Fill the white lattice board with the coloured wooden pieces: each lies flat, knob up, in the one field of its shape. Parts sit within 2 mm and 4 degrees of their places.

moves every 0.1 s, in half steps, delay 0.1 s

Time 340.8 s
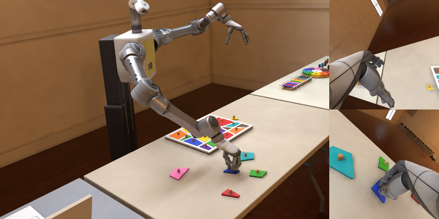C521 R564719611500600500584500445005t517538634i526558636m507561635r489544567e467621623 L605606803500600500403500523104t509510633i525388635m507387635r489387631e548589887

R507448526
R512446546
R520448569500498500500
R525458587
R528470596500498500500e538502511
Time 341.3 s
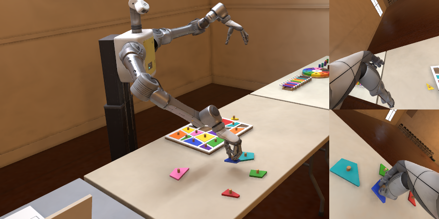C521 R568706622500600500584500446005t517538634i526558636m507561635r489544567e468614621 L604606803500600500403500523104t509510633i525388635m507387635r489387631e548589887

R528484601e545512516
R531492602500498500500e550520520
R531498602500496500500e552524524
R531498602
R528498601501498502500
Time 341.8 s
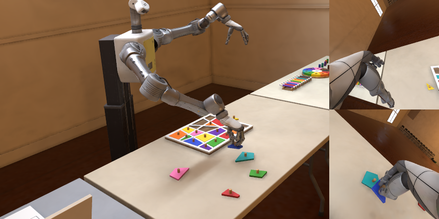C521 R576703649500600500585500448005t517538634i526558636m507561635r489544567e481619627 L605606803500600500403500523104t509510633i525388635m507387635r489387631e548589887

R528496601501496502500
R528498601e559528541
R528498601500498500500e562528546
R530498600500498500500e565526551
R530500600500496500500e561524553
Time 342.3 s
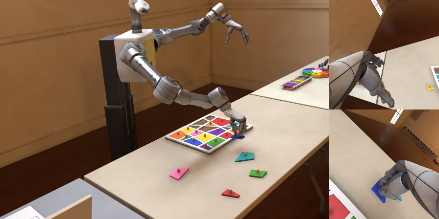C521 R584703676499600500586500449005t517538634i526558636m507561635r489544567e496626638 L605606803500600500403500523104t509510633i525388635m507387635r489387631e548589887

R530498600e561524558
R528498601e559524561
R528496601499498498500e556522565
R529498598e556518569
R527500599500496500500e555518575
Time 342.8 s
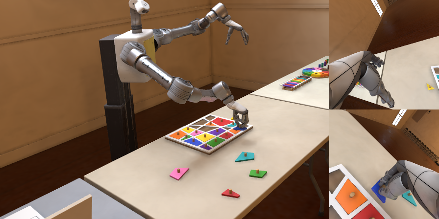C521 R593703703500600500587500451005t517538634i526558636m507561635r489544567e511632654 L605606804500600500403500523104t509510633i525388635m507387635r489387631e548589887

R527506599e548522579
R528512596502498499500e545520582
R525518582501498497500e537518576
R517522564
R510524543
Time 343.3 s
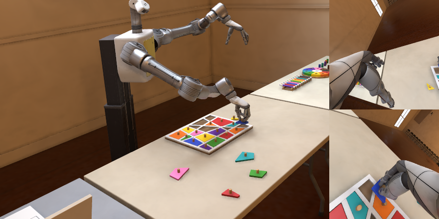C521 R601706727500600500588500453005t517538634i526558636m507561635r489544567e522637674 L605606804500600500403500523104t509510633i525388635m507387635r489387631e548589887

R505522522
R502512508502498499500
R498504501
R497500499500500500500
R497498499
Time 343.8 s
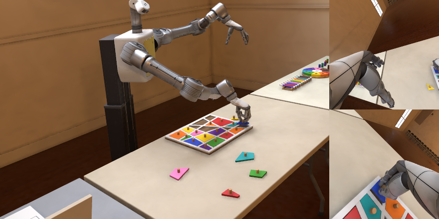C521 R602711732500600500589500454005t517538634i526558636m507561635r489544567e522639677 L605606804500600500403500523104t509510633i525388635m507387635r489387631e548589887

hold
hold
hold
R496498497
R495498496
hold
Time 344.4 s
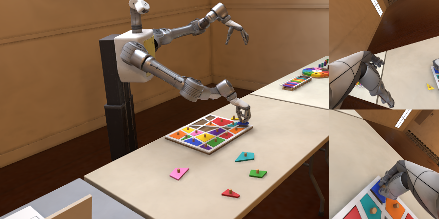C521 R602711732500600500589500454005t517538634i526558636m507561635r489544567e522639677 L605606804500600500403500523104t509510633i525388635m507387635r489387631e548589887

hold
hold
R499502498502500492500
R498506496505502484500
R495508496506502481500
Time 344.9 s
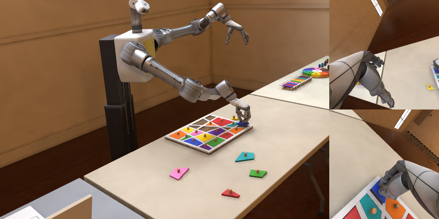C521 R602711732504600501589497454005t517538634i526558636m507561635r489544567e522640677 L605606804500600500403500523104t509510633i525388635m507387635r489387631e548589887

R494504497505500484500
R494506497505500488500
R495506498502500492500
R492506498
R489504497500500500500
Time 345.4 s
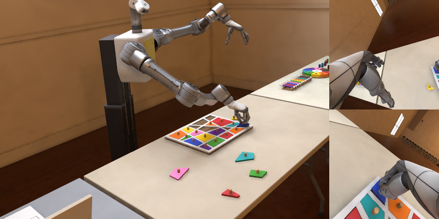C521 R601713732515599504587489453005t517538634i526558636m507561635r489544567e517645674 L605606804500600500403500523104t509510633i525388635m507387635r489387631e548589887

R495506498499500510500e511490508
R503506501496500518500
R505508502494500519500t500503499i499497498m500497499r500501499
R507506501494500517500
R503502501497500511500
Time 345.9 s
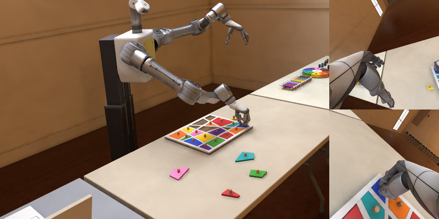C521 R602716732502600500588499453005t516538634i525558635m507561635r489544566e521642678 L605606804500600500403500523104t509510633i525388635m507387635r489387631e548589887

hold
hold
Ri500498500m500499500
R499500498t500501500i500499500
Rt500499500i500501500m500501500
hold
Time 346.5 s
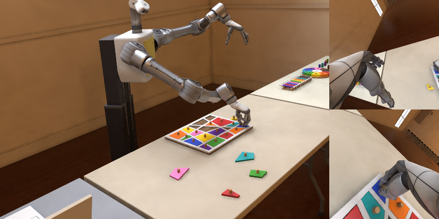C521 R602716732500600500588500453006t516537634i526558635m507561635r489545566e521642679 L605606804500600500403500523104t509510633i525388635m507387635r489387631e548589887

Rt500499500i500502500m500501500
Rt500499500m500501500
Rt499497500i500503500m500504500
Rt499492500i500509500m500509500r500500502
Rt498490500i500510500r500499503
Rt499491500r500499504
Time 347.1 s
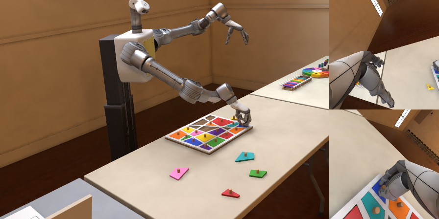C521 R602716732500600500588500453017t516533634i526565635m507568635r489544567e521642679 L605606804500600500403500523104t509510633i525388635m507387635r489387631e548589887

Rt499494500
R497498499t500501500
R497496499t501504500r500500501
R497480499
R497462495500502500500
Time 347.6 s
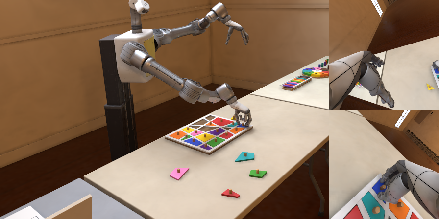C521 R602716732500600500588500453025t515529634i526570635m507571635r489544571e522641678 L605606804500600500403500523104t509510633i525388635m507387635r489387631e548589887

R494454473500512500500e505478484
R489456447500528500500e500480475
R484468417500544500500e491490471
R483480398500554500500e484502470
R480490388499558503500e480506472
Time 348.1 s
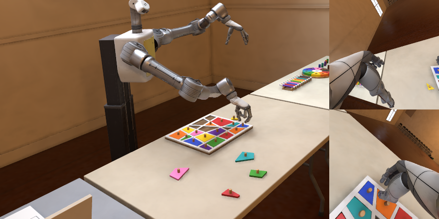C521 R600706719501600500574500433024t515530634i526570635m507571635r489544571e519638670 L605606804500600500403500523104t509510633i525388635m507387635r489387631e548589887

R479496386499560503500e482506476
R479498386498562501500e482506480
R480500385498562501500e484506484
R480500385498562501500e485506485
R478500385498562501500e489504488
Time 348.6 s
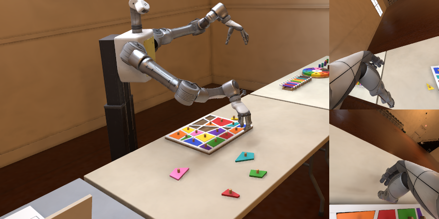C521 R595705689500600501528501404024t515530634i526570635m507571635r489544571e514640663 L605606804500600500403500523104t509510633i525388635m507387635r489387631e548589887

R479500386498560501500e492502490
R479500386500560500500e497500495
R479504386500560500500e502498499
R480508390498560501500e508496510
R482514405498552501500e513498516
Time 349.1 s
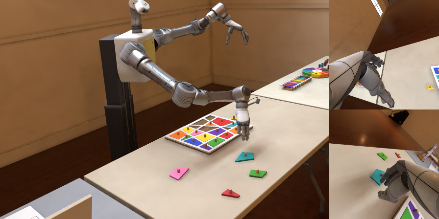C521 R590706658500600501472501404024t515530634i526570635m507571635r489544571e512639661 L605606804500600500403500523104t509510633i525388635m507387635r489387631e548589887

R485516424498540501500e516498521
R489520447497528499500e518500524
R492520468497518499500
R495512487
R496502497
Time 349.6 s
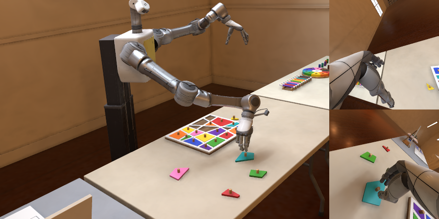C521 R587711642500600500445500417024t515530634i526570635m507571635r489544571e515640664 L605606804500600500403500523104t509510633i525388635m507387635r489387631e548589887

hold
hold
hold
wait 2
R496498502
hold
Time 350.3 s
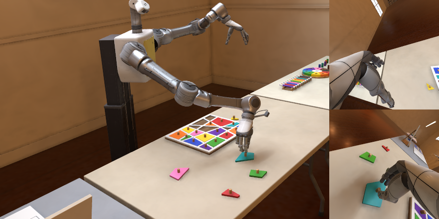C521 R587711642500600500445500416024t515530634i526570635m507571635r489544571e515640664 L605606804500600500403500523104t509510633i525388635m507387635r489387631e548589887

hold
hold
R497508499t500503500i500497500m500496500
R497520499t501504500i500496500m500495500
R497526499t501504500i500496500m500495500
R496526500t501504500i500496500m500495500
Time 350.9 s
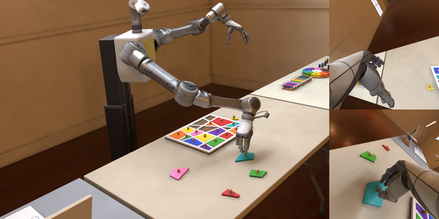C521 R587714642500600500445500416017t516533634i526567635m507567635r489544571e515641666 L605606804500600500403500523104t509510633i525388635m507387635r489387631e548589887

R496522500i500496500m500495500
R496516500t500503500i500496500m500495500
Rt501503500i500495500m500494500
Rt501504500i500495500m500494499
Rt500499500i500495500m500500499
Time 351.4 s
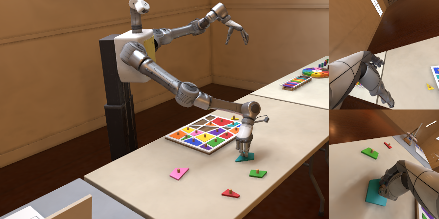C521 R587719642500600500445500416007t516537634i526561635m507560636r489544571e516642669 L605606804500600500403500523104t509510633i525388635m507387635r489387631e548589887

Rt500502500i500499500m500498499
Rt500505499i499499499m500497499r500500498
Ri499500499r500500497
R496496500i499499499r500500497
R496482500r500501498
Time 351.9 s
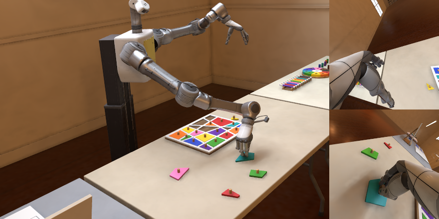C521 R587719642500600500445500416006t516537635i526560635m507559636r489544569e516642669 L605606804500600500403500523104t509510633i525388635m507387635r489387631e548589887

R494466506500496500500
R489452522502482499500
R480444538502466499500
R473448554500450500500e455490438
R468462566500442500500e456488444
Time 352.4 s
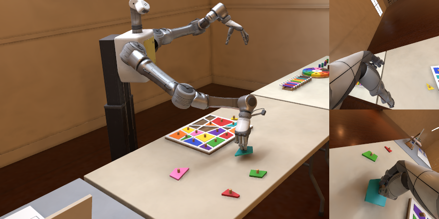C521 R585708648500600500461500408006t516537635i525560635m507559636r489545567e507641655 L605606804500600500403500523104t509510633i525388635m507387635r489387631e548589887

R465474569501438502500e461492453
R466482571501438502500e465494462
R468490570501438502500e469492469
R468496570503438501500e471492472
R466498571503438501500e475492475
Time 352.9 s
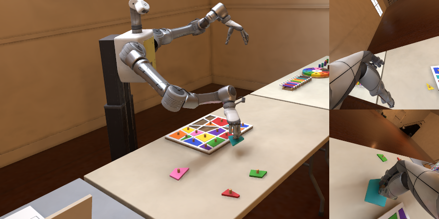C521 R576703666500600499517499401006t516537635i525560635m507559636r489545567e497639644 L605606804500600500403500523104t509510633i525388635m507387635r489387631e548589887

R466498571501436502500e479490478
R468498570501436502500e479490479
R468500570502438499500e480490481
R466500571502438499500e484488484
R466500571503438501500e487486484
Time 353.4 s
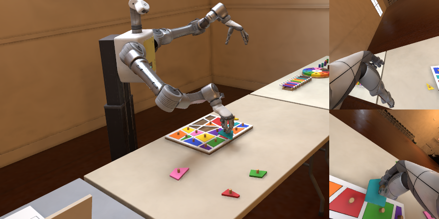C521 R568703685500600499568499427006t516537635i525560635m507559636r489545567e491636639 L605606804500600500403500523104t509510633i525388635m507387635r489387631e548589887

R468500570503436501500
R468498570502436499500
R468498570502438499500
R468500570501438502500e501486493
R468502570501436502500e507482496
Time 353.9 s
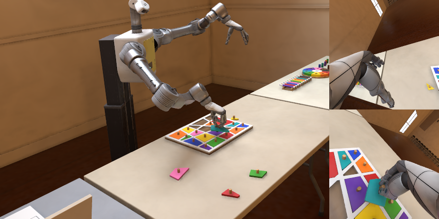C521 R560703702500600499595499470006t516537635i525560635m507559636r489545567e489634636 L605606804500600500403500523104t509510633i525388635m507387635r489387631e548589887

R468504570502436499500e511482499
R468510570502436499500
R468514570503438501500
R472516561503446501500
R477520549503456501500
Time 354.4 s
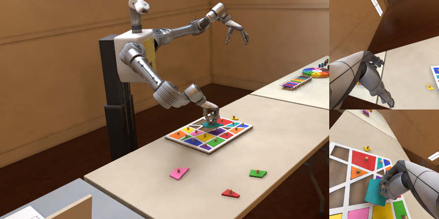C521 R551705723500600500595500532006t516537635i525560635m507559636r489545567e492631637 L605606804500600500403500523104t509510633i525388635m507387635r489387631e548589887

R483524535500468500500
R489524522500480500500
R494514510502490499500
hold
R498498501
